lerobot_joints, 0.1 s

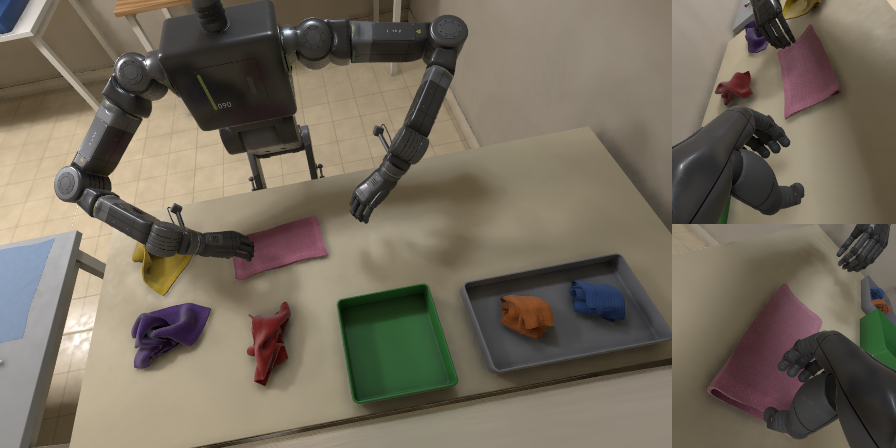R joints 51 47 -68 104 94 -61 -54, 370 -107 48, -1 5 -100, -14 99 5, 46, tips 15 16 124, 21 77 125, 4 78 125, -13 78 122, -28 80 110. L joints 50 83 -65 118 106 -50 -47, 341 292 117, 0 0 -100, -35 94 0, 46, tips 15 -16 124, 21 -77 125, 4 -78 125, -12 -78 122, -28 -80 110. Torso joints 325. Base. Camera 835 204 910, -50 -1 -87, 15 98 -10
{"right_j1.pos": 51.3, "right_j2.pos": 46.6, "right_j3.pos": -68.4, "right_j4.pos": 103.9, "right_j5.pos": 93.7, "right_j6.pos": -61.1, "right_j7.pos": -53.9, "right_grip.pos": 48, "right_thumb_x.pos": 14.8, "right_thumb_y.pos": 16.2, "right_thumb_z.pos": 124.2, "right_index_x.pos": 21.0, "right_index_y.pos": 77.4, "right_index_z.pos": 125.4, "right_middle_x.pos": 4.1, "right_middle_y.pos": 77.9, "right_middle_z.pos": 125.1, "right_ring_x.pos": -12.8, "right_ring_y.pos": 78.2, "right_ring_z.pos": 121.5, "right_little_x.pos": -27.8, "right_little_y.pos": 79.9, "right_little_z.pos": 109.5, "left_j1.pos": 50.4, "left_j2.pos": 83.4, "left_j3.pos": -64.7, "left_j4.pos": 117.9, "left_j5.pos": 105.7, "left_j6.pos": -50.0, "left_j7.pos": -47.0, "left_grip.pos": 48, "left_thumb_x.pos": 14.7, "left_thumb_y.pos": -16.4, "left_thumb_z.pos": 124.2, "left_index_x.pos": 20.9, "left_index_y.pos": -77.5, "left_index_z.pos": 125.3, "left_middle_x.pos": 4.0, "left_middle_y.pos": -77.8, "left_middle_z.pos": 125.3, "left_ring_x.pos": -12.4, "left_ring_y.pos": -78.1, "left_ring_z.pos": 121.6, "left_little_x.pos": -28.0, "left_little_y.pos": -79.8, "left_little_z.pos": 109.5, "t1.pos": 325.2, "forward.pos": 0.0, "left.pos": 0.0, "turn_left.pos": 0.0}

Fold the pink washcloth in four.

{"right_j1.pos": 50.0, "right_j2.pos": 46.2, "right_j3.pos": -69.0, "right_j4.pos": 103.1, "right_j5.pos": 93.2, "right_j6.pos": -60.5, "right_j7.pos": -55.8, "right_grip.pos": 48, "right_thumb_x.pos": 14.9, "right_thumb_y.pos": 16.4, "right_thumb_z.pos": 124.2, "right_index_x.pos": 21.0, "right_index_y.pos": 77.5, "right_index_z.pos": 125.3, "right_middle_x.pos": 4.1, "right_middle_y.pos": 78.0, "right_middle_z.pos": 125.1, "right_ring_x.pos": -12.8, "right_ring_y.pos": 77.8, "right_ring_z.pos": 121.5, "right_little_x.pos": -27.7, "right_little_y.pos": 80.1, "right_little_z.pos": 109.5, "left_j1.pos": 50.4, "left_j2.pos": 83.4, "left_j3.pos": -64.7, "left_j4.pos": 117.9, "left_j5.pos": 105.7, "left_j6.pos": -50.0, "left_j7.pos": -46.9, "left_grip.pos": 48, "left_thumb_x.pos": 14.8, "left_thumb_y.pos": -16.2, "left_thumb_z.pos": 124.2, "left_index_x.pos": 20.8, "left_index_y.pos": -78.1, "left_index_z.pos": 125.3, "left_middle_x.pos": 4.0, "left_middle_y.pos": -77.4, "left_middle_z.pos": 125.2, "left_ring_x.pos": -12.4, "left_ring_y.pos": -78.1, "left_ring_z.pos": 121.5, "left_little_x.pos": -27.9, "left_little_y.pos": -80.0, "left_little_z.pos": 109.5, "t1.pos": 325.2, "forward.pos": 0.2, "left.pos": 0.0, "turn_left.pos": 0.0}
